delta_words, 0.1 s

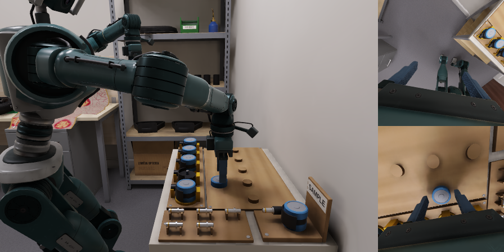R 91 347 695, 0 100 0, -2 0 -100, 64. L -234 86 1123, 0 100 0, 39 0 -92, 110. Base. Camera 387, -1 28 96, 100 2 0

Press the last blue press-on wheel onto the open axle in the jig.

R down 6 L right 0 B500500500
